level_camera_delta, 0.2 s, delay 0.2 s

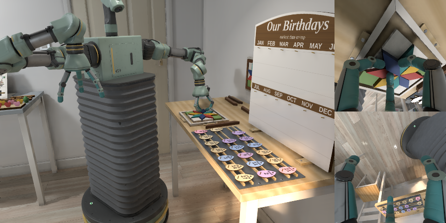R -329 210 892, 0 100 0, 66 0 75, 142, tips 0 -82 147, 71 41 147, -71 41 147. L 186 442 1344, 7 99 -15, 99 -10 -14, 31, tips 0 27 133, 18 -11 133, -19 -11 132. Base. Camera 468, -1 31 95, 100 4 0

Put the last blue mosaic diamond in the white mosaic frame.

R500500500 L499501500500500500498t500499500i500500500m499500500 B500500500
